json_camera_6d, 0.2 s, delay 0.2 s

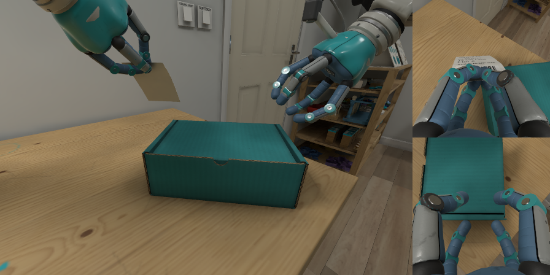R 145 -58 313, -66 64 38, 61 17 78, 45, tips 0 -30 123, 29 0 123, 0 29 123, -29 0 123. L -109 -126 304, 30 22 93, 72 -69 -8, 0, tips 0 5 124, 7 0 123, 0 -8 122, -7 0 124. Base. Head 5 24. Camera 207, 0 -91 -41
{"right": {"position": [0.145, -0.058, 0.313], "rotation": [-0.433, -0.750, 0.500, 0.609, 0.166, 0.776], "gripper": 0.045, "thumb": [0.000, -0.030, 0.123], "index": [0.029, 0.000, 0.123], "middle": [0.000, 0.029, 0.123], "ring": [-0.029, 0.000, 0.123]}, "left": {"position": [-0.109, -0.126, 0.304], "rotation": [-0.622, -0.694, 0.364, 0.723, -0.687, -0.075], "gripper": 0.000, "thumb": [0.000, 0.005, 0.124], "index": [0.007, 0.000, 0.123], "middle": [0.000, -0.008, 0.122], "ring": [-0.007, 0.000, 0.124]}, "base": [0.000, 0.000, 0.000], "head": [0.081, 0.420]}

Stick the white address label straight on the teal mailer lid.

{"right": {"position": [0.145, -0.058, 0.313], "rotation": [-0.433, -0.750, 0.500, 0.608, 0.166, 0.776], "gripper": 0.045, "thumb": [0.000, -0.030, 0.123], "index": [0.029, 0.000, 0.124], "middle": [0.000, 0.029, 0.124], "ring": [-0.030, 0.000, 0.123]}, "left": {"position": [-0.017, -0.095, 0.277], "rotation": [-0.638, -0.693, 0.336, 0.736, -0.677, 0.001], "gripper": 0.000, "thumb": [0.000, -0.008, 0.116], "index": [-0.007, 0.000, 0.115], "middle": [-0.001, -0.001, 0.118], "ring": [0.005, 0.002, 0.118]}, "base": [0.000, 0.000, 0.000], "head": [0.081, 0.420]}
